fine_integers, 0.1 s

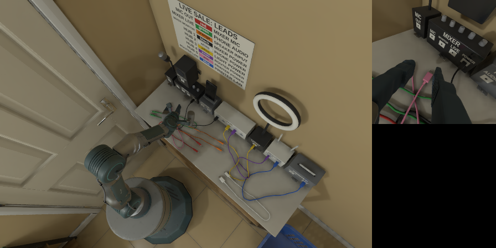R 613 6 912, 72 26 -64, 30 -95 -5, 40. Base. Camera 203 -434 2046, 27 28 -92, 45 -88 -14
61258,638,91181,-26713,-3792,-12333,4000,0,0,0

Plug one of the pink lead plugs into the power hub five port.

61300,554,90974,-25842,-4137,-13300,4000,4,4,-2
